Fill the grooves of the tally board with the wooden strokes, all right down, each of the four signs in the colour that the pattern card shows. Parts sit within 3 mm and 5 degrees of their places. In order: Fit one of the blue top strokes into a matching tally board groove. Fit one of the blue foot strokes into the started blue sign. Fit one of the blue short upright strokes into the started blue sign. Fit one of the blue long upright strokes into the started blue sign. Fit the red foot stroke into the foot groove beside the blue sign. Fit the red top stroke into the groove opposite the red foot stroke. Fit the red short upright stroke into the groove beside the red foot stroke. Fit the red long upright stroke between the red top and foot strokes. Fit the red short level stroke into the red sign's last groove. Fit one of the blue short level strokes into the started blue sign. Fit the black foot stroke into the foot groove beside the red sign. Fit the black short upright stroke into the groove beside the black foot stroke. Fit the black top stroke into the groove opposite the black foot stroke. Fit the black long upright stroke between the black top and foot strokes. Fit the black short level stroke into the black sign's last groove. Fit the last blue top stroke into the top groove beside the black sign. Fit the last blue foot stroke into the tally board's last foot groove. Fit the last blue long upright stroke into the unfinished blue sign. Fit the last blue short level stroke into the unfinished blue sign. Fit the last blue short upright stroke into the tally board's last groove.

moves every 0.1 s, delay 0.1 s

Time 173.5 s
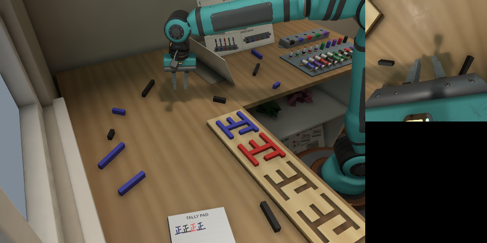C541 R494643462500600499400500502030

R444503541501516500500
R445504541501515501500
R447506540501515501500
R454512535500513501500
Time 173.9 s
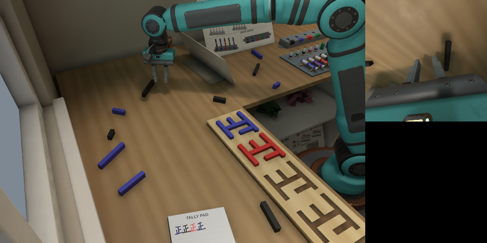C541 R477644475501600500402501518030

R463519527500511500500
R476522518
R487519509500504501500
R496512504
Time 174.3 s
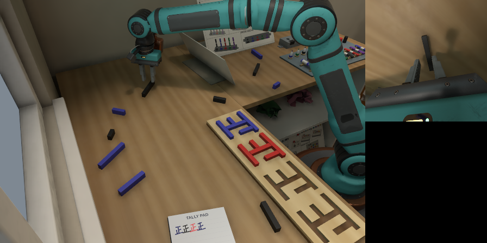C541 R465651484501600500404501529030

R500505501
hold
hold
hold
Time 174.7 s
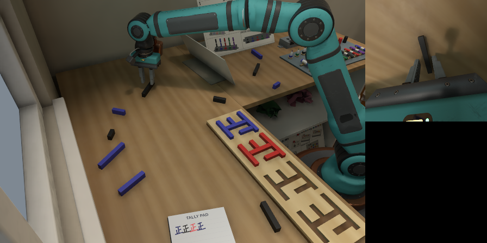C541 R464653485500600500405500530030

hold
R501506500
R501513500
R501516500
R501514500
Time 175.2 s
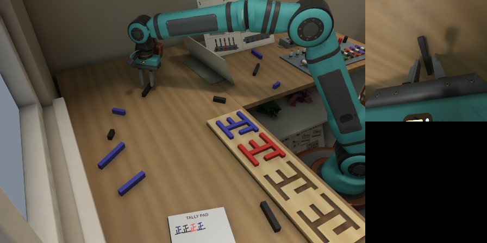C541 R464656485500600500405500530030

hold
R502503500
hold
hold
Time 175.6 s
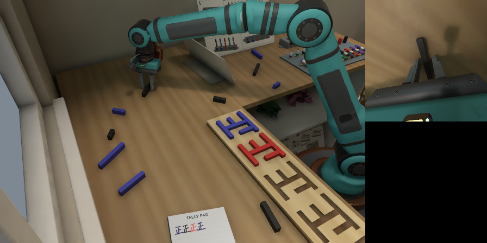C541 R464659484500600500405500530030

hold
R501498500500500500470
hold
hold
hold
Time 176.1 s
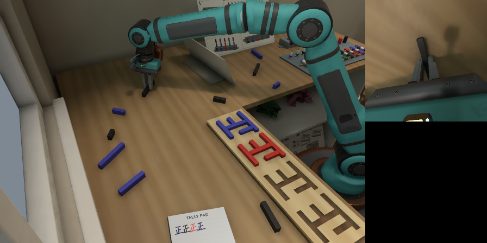C541 R464659484500600500405500530013

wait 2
R501488500
R503476499500499500500
R510462492500498500500
R520457483500497500500
R533464471500495500500
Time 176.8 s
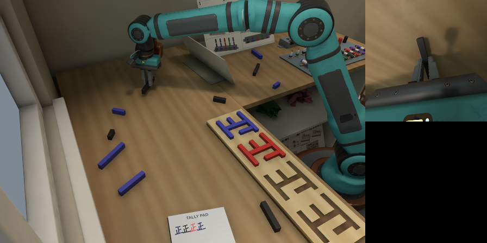C541 R466652483500600500404500529013

R543476462500493500500
R549487456500491500500
R552492454500491500500
R552493453500491500500
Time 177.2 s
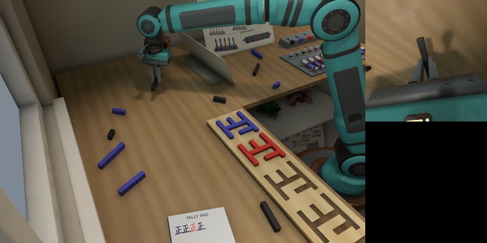C541 R479644470500600500402500521013

R553494453500491500500
R553494453500491500500
R553495453499491500500
R553495453499491499500
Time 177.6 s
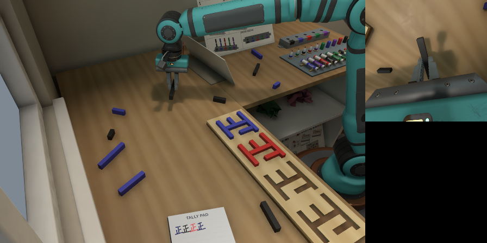C541 R496643454500600501401499511013

R552496453499490499500
R552496453500490500500
R553497452500491500500
R553497453500491500500
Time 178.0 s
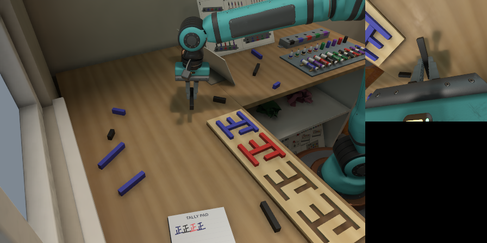C541 R510642440500600500400500501013

R553498453499491500500
R553498453499491500500
R553499453499491500500
R553499453500491499500
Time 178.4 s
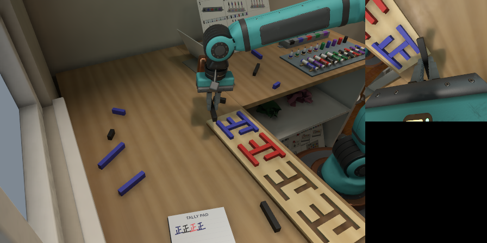C541 R527642424499600500400500491013

R552500453500491499500
R552501453500491499500
R552501453499491500500
R553501452499491500500
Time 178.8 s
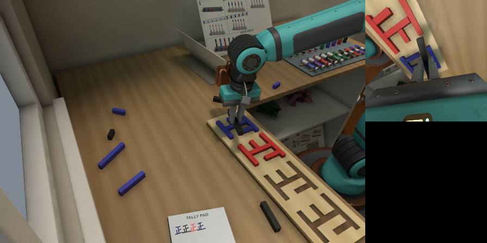C541 R546642406500600501402500479013

R553502452499491500500
R552503452499491500500
R552503453499491499500
R552503453499491499500
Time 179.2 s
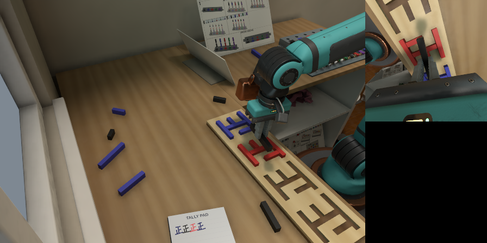C541 R563643389499600501405500469013

R551504454499491499500
R547506457499491500500
R541509463499493500500
R530511473499495500500
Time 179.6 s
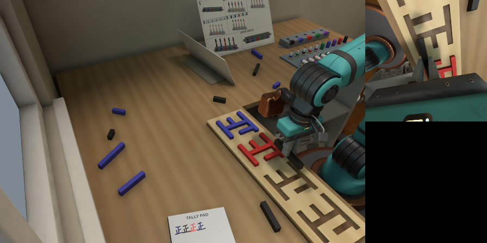C541 R579645374500600501409500459013

R520513482499497499500
R510509490
hold
hold
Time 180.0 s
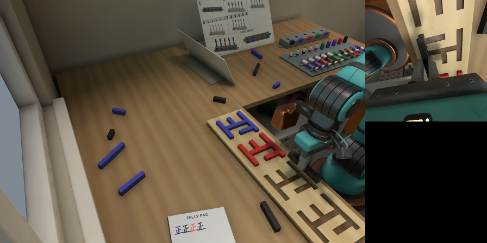C541 R585649368500600500410500456013

hold
hold
R501501500
R501504500
R501510500
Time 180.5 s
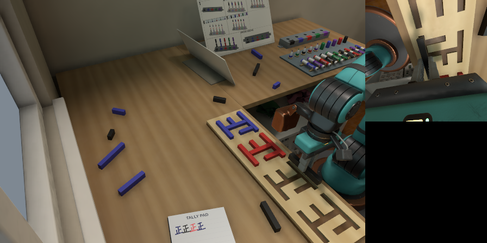C541 R585650368500600500410500456013

R501514500
R501515500
R501514500
hold
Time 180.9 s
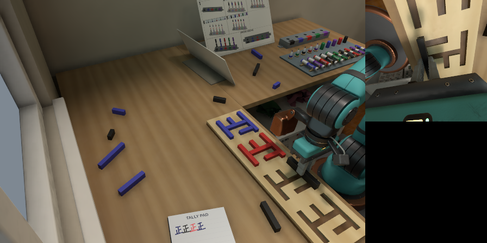C541 R585654368501600500410500456013

hold
hold
hold
R501499499500500501517
hold
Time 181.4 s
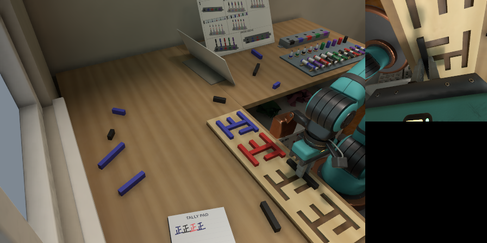C541 R585656368500600500410500456013

hold
R501499500
R501494501
R500484501
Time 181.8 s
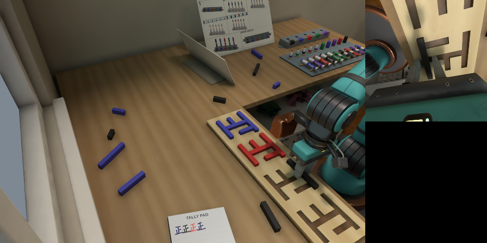C541 R585656368500600500410500456030

R496474508501498500500
R490467520501495499500
R482470535502491499500
R475477548502488499500
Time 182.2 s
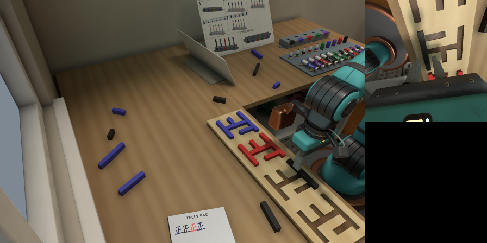C541 R583648372500600500412500453030

R471486555503487499500
R469491558503486499500
R468494559503486499500
R468496560503486499500
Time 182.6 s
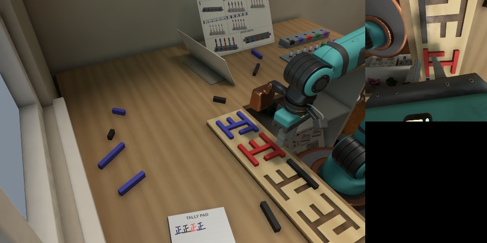C541 R572643392502600503421503439030

R467497561503486499500
R468498560503485499500
R468499560503485499500
R468500560503485499500
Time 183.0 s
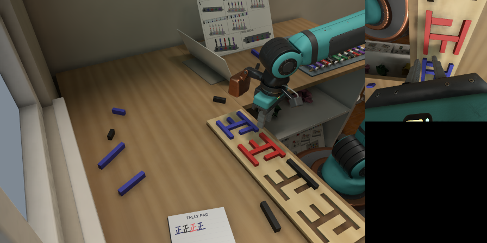C541 R563642410503600505431505428030

R468500561503486499500
R468501561503486499500
R468502560503486499500
R468504560504485499500
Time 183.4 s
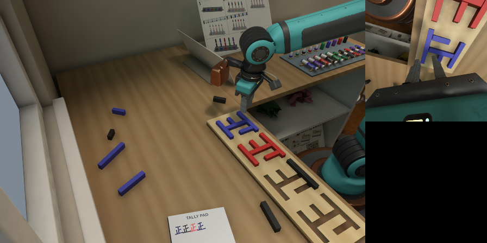C541 R553643430504600507444508418030

R467504560504485498500
R468506560503486498500
R471509555503487498500
R477516547502489499500
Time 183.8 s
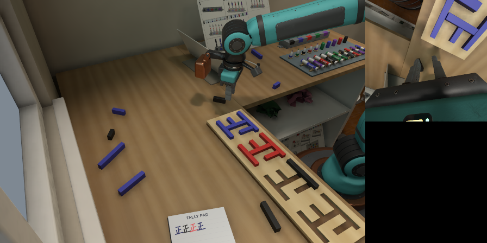C541 R541645452505599511460512409030

R484520534502492499500
R491521522
R497516512501498500500
hold
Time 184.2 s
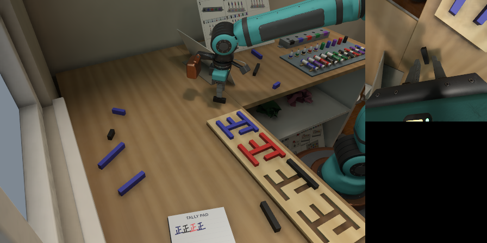C541 R537651461505599513466514407030

hold
hold
hold
R501508501
R501515502
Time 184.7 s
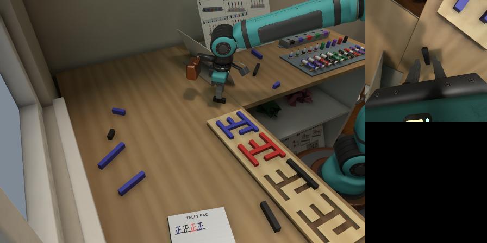C541 R537653462505599513467514407030

R501519503
R502515502
R502509501
hold
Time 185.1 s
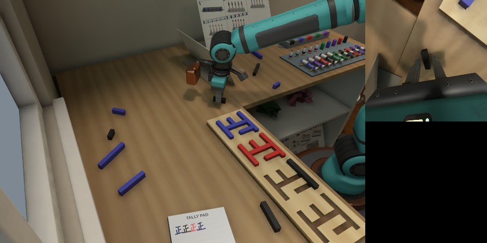C541 R537659463505599513467514407030

hold
hold
R501499500500500500470
hold
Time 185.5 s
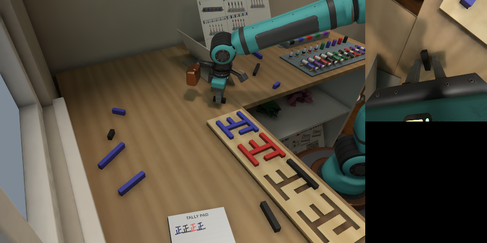C541 R537659463505599513467514407028

hold
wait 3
R501487498
R502475495
R505462484500497500500
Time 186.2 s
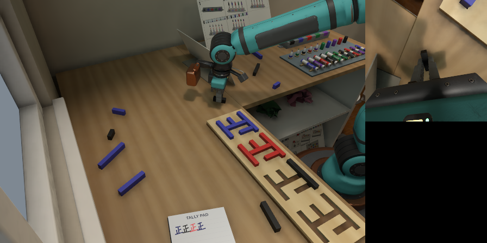C541 R537659462505599513467514407013

R511457471499495500500
R518465456498491499500
R525476445497488499500
R530488438497486499500
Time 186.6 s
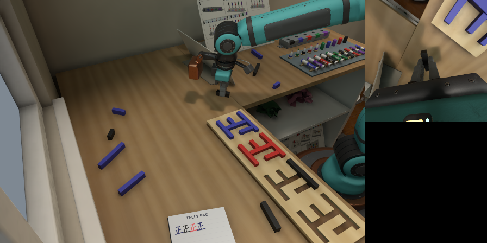C541 R540645452504599513473513405013

R532492435496486499500
R532494434496486499500
R532495434496486499500
R532496433496485499500
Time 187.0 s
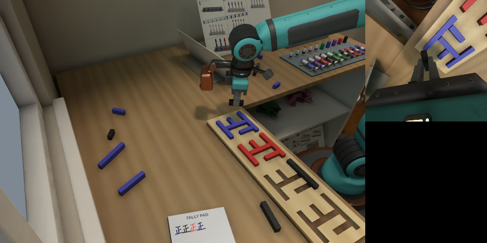C541 R548643433503599511487511401013

R532498433496485499500
R532499433496485500500
R532500434496486500500
R533501434496486500500
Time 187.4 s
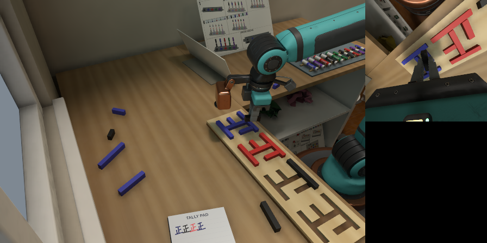C541 R558642411502600508505508400013

R532502433496486500500
R532503433496485499500
R532503433496485500500
R532504434496485500500
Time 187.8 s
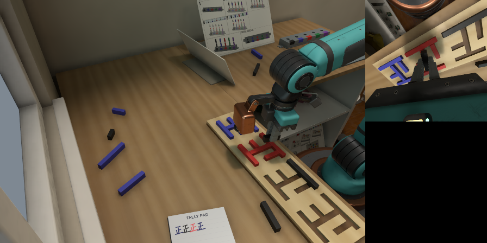C541 R568643388501600505521505402013

R532506435496486500500
R529509440497487500500
R525512448497489500500
R519515462498492500500
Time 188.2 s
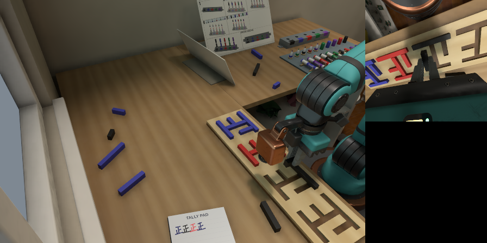C541 R577645367500600502537502407013

R513515475498495500500
R507511487
hold
hold
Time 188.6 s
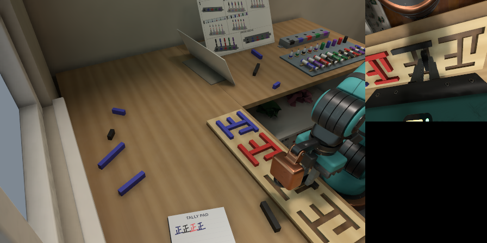C541 R582650356500600500544500410013

R501500500
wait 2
R501501500
R502504500
R502510500
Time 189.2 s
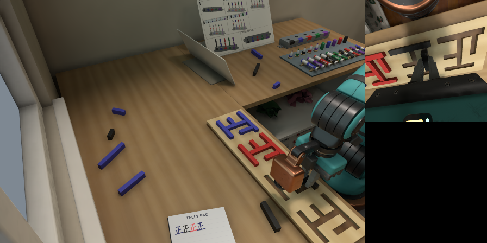C541 R582650356500600500544500410013

R502514500
R501515500
R501514500
hold
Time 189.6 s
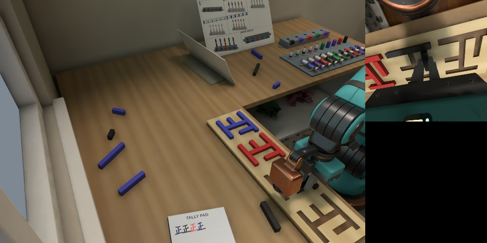C541 R582654356500600500544500410013

R501504500
hold
hold
R502500501500500500517
hold
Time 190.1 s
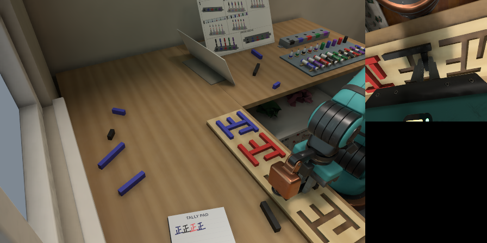C541 R582657356500600500544500410013

hold
R501499500
R501492500
R501481501
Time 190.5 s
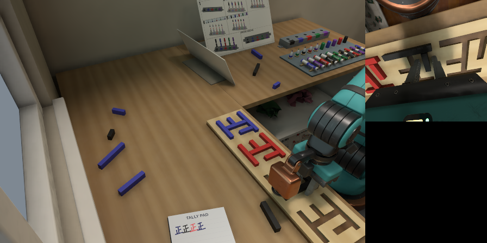C541 R582657356500600500544500410030

R501471511500498500500
R501465528500496500500
R501469546500494500500
R502478561500493500500
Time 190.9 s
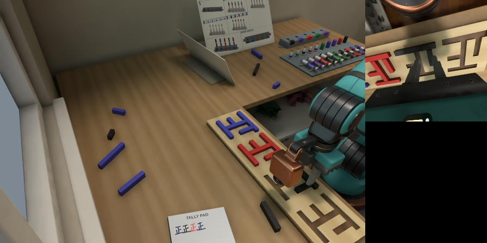C541 R582647364500600500547500412030

R502487568500492500500
R502492572501492500500
R501494573501491501500
R501495574501491501500
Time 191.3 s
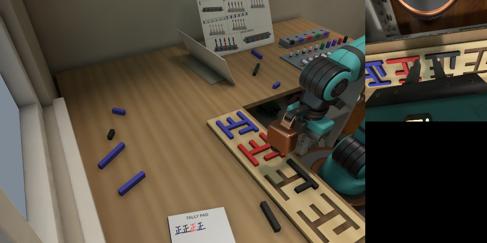C541 R582643383500600499554499416030

R501496574501491500500
R501496574501491500500
R501497573502491500500
R501497574502491500500
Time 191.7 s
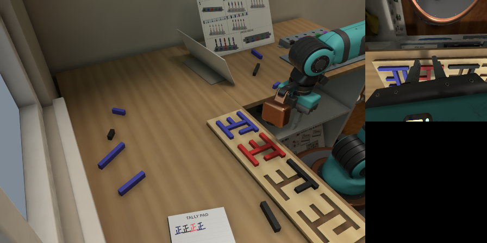C541 R583642411500600499564499423030

R501497574502491500500
R501498574501491500500
R501499574501492500500
R501500574502492500500
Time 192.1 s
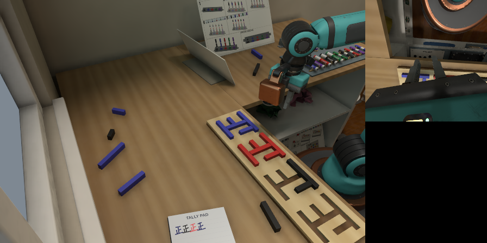C541 R584641435500600498571499430030

R500501574502491500500
R500501574502491500500
R501502574501491500500
R501502574501491500500
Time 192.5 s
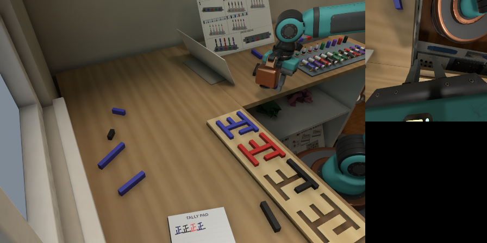C541 R584642457500600499577499436030

R501503574502491500500
R501503574502491500500
R501504575502491500500
R501504575501492500500
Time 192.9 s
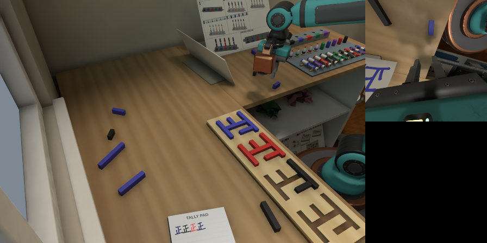C541 R585643481499600499583500445030

R501505575501492499500
R500505574501491499500
R500510569502492500500
R501517560502493500500
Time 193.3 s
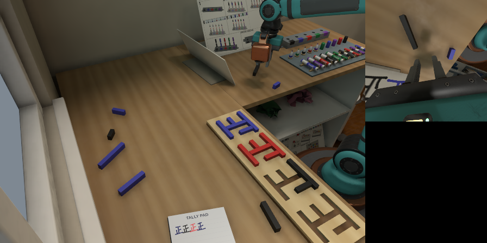C541 R586645508500600499589500454030

R501522544501495500500
R501523527
R500518513
R500511505501499500500
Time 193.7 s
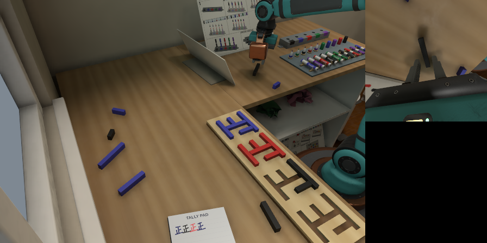C541 R586651520500600499591500458030

R500504501
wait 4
R500499499
hold
hold
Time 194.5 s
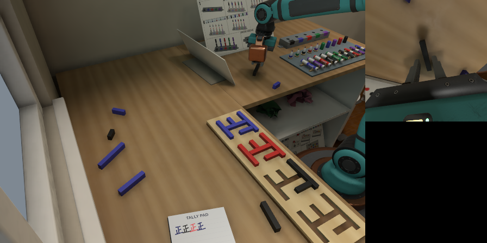C541 R586653521500600500591500459030

R500507499
R500514499
R501517499
R501514499
